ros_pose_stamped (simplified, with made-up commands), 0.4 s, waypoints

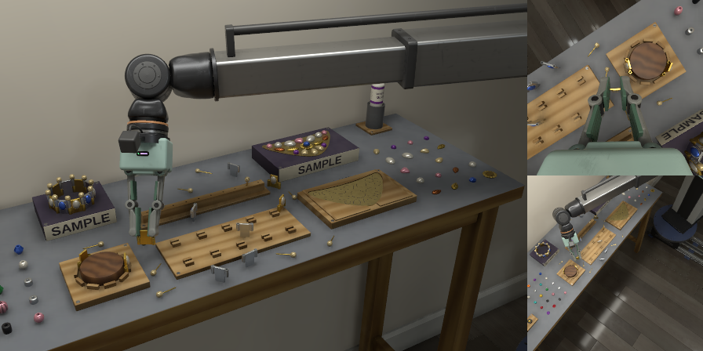R 1084 -18 925, 18 53 -83, 95 -32 0, 15. Base. Camera 1119 754 1447, -24 -83 -50, -96 28 0
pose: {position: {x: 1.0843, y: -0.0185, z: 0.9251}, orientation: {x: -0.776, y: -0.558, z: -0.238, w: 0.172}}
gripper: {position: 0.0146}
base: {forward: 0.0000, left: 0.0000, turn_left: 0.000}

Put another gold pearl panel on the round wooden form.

pose: {position: {x: 1.1389, y: -0.0258, z: 0.9236}, orientation: {x: -0.799, y: -0.519, z: -0.255, w: 0.162}}
gripper: {position: 0.0093}
base: {forward: 0.0000, left: 0.0000, turn_left: 0.001}
